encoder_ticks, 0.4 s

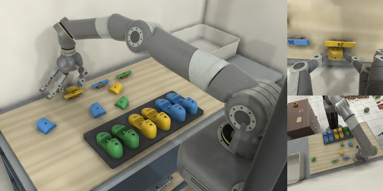R joints -3 76 20 34 -45 80 -97, 843 122 50, 8 0 -100, 0 100 0, 58, tips 0 -42 176, 30 122 159, 0 40 178, -30 125 156. Torso joints 769. Base. Camera -168 576 781, 60 -54 -59, -64 -76 3
2010,2915,2280,2431,1535,2958,943,58,0,-42,176,30,122,159,0,40,178,-30,125,156,769,0,0,2048

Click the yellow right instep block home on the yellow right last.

2010,2926,2280,2430,1538,2942,949,61,0,-43,176,30,125,156,0,41,178,-30,126,156,769,0,0,2048
